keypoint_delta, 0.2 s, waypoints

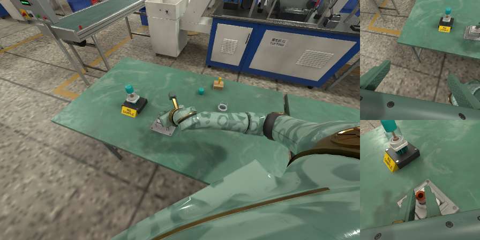R -77 490 396, -50 61 61, 77 -1 64, 18. L -440 155 28, -9 73 67, 92 32 -21, 110. Base. Head -26 54. Camera 583, 0 81 59, 100 0 0

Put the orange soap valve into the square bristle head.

R501506499506500505494500495 L500500500 B500500500
